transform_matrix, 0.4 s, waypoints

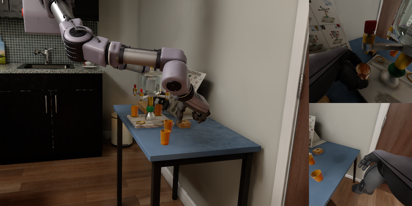R 468 -589 176, 3 48 -88, 100 0 3, 55, tips 15 12 125, 24 82 125, 5 82 125, -11 40 66, -27 38 60. L 586 46 61, -33 -53 -78, -85 53 0, 41, tips 15 -18 124, 23 -74 125, 5 -73 125, -12 -43 56, -28 -40 51. Base. Camera 31 -1458 440, 32 92 -21, 95 -32 3
right matrix: -0.011 1.000 0.028 0.468 0.880 -0.003 0.475 -0.589 0.475 0.030 -0.879 0.176; gripper: 0.055; thumb: 0.015 0.012 0.125; index: 0.024 0.082 0.125; middle: 0.005 0.082 0.125; ring: -0.011 0.040 0.066; little: -0.027 0.038 0.060
left matrix: -0.412 -0.851 -0.326 0.586 -0.667 0.525 -0.528 0.046 0.620 -0.001 -0.784 0.061; gripper: 0.041; thumb: 0.015 -0.018 0.124; index: 0.023 -0.074 0.125; middle: 0.005 -0.073 0.125; ring: -0.012 -0.043 0.056; little: -0.028 -0.040 0.051
base: 0.000 0.000 0.000

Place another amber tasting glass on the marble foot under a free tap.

right matrix: 0.006 1.000 0.026 0.469 0.784 -0.021 0.621 -0.502 0.621 0.016 -0.784 0.132; gripper: 0.058; thumb: 0.015 0.010 0.125; index: 0.024 0.083 0.125; middle: 0.005 0.083 0.125
left matrix: -0.412 -0.851 -0.325 0.595 -0.667 0.525 -0.528 0.065 0.620 -0.001 -0.785 0.085; gripper: 0.052; thumb: 0.015 -0.013 0.124; index: 0.024 -0.080 0.125; middle: 0.005 -0.080 0.125; ring: -0.012 -0.041 0.064; little: -0.028 -0.038 0.058
